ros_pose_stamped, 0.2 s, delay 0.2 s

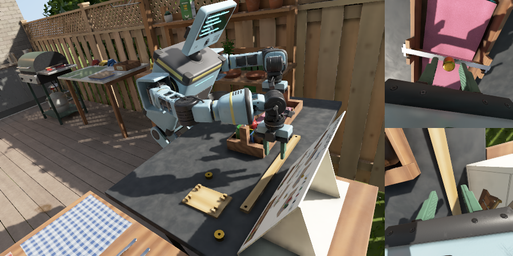R 671 -264 873, 0 0 -100, 100 -1 0, 49. L 518 115 890, 0 0 -100, -100 -1 0, 44. Base. Camera 966 -983 1425, -61 64 -47, 77 62 -17
right_pose: {position: {x: 0.6711, y: -0.2642, z: 0.8728}, orientation: {x: -0.709, y: -0.705, z: 0.000, w: 0.002}}
right_gripper: {position: 0.0494}
left_pose: {position: {x: 0.5184, y: 0.1149, z: 0.8901}, orientation: {x: -0.710, y: 0.705, z: 0.001, w: 0.001}}
left_gripper: {position: 0.0439}
base: {forward: 0.0000, left: 0.0000, turn_left: 0.000}

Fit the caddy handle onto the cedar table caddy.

right_pose: {position: {x: 0.6712, y: -0.2641, z: 0.8665}, orientation: {x: -0.709, y: -0.705, z: 0.000, w: 0.002}}
left_pose: {position: {x: 0.5140, y: 0.1175, z: 0.9159}, orientation: {x: -0.719, y: 0.695, z: -0.002, w: -0.005}}
